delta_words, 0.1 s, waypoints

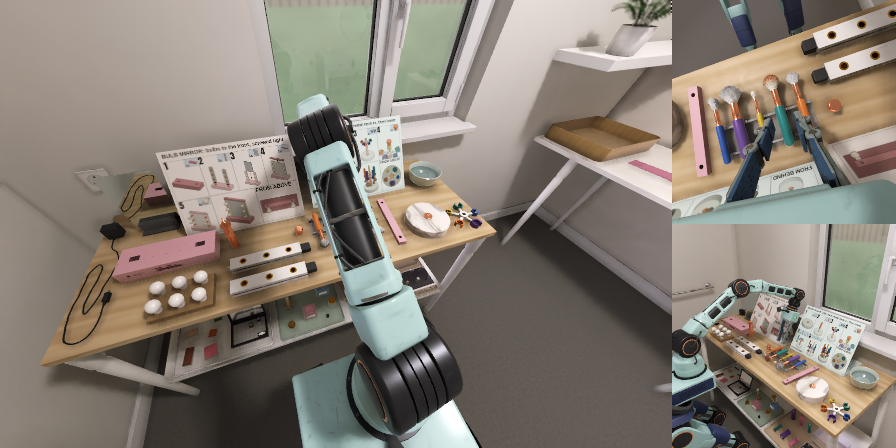R -27 505 587, 9 92 -39, -97 -1 -26, 35. Base. Head -18 47. Camera 623, 0 73 69, 100 0 0

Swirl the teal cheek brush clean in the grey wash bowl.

R right 5 down 16 away 12 tipaway 1 ccw 3 B500500500 E501500
